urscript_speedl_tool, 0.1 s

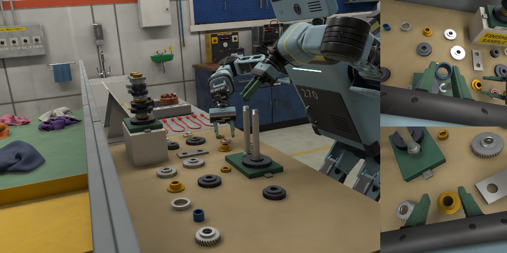R 112 409 1341, 0 71 -71, -100 -1 -1, 54. L 172 211 1133, -70 70 -10, -15 -1 99, 29. Base. Camera 475, -2 26 97, 100 8 0

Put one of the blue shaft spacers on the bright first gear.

speedl(in_tool([0.000, 0.000, 0.000, 0.00, 0.00, 0.00]), a=5) # right
rq_move(131) # right
speedl(in_tool([-0.072, 0.117, -0.016, 0.29, -0.01, -0.33]), a=5) # left
rq_move(215) # left
set_base([0.000, 0.000, 0.00])
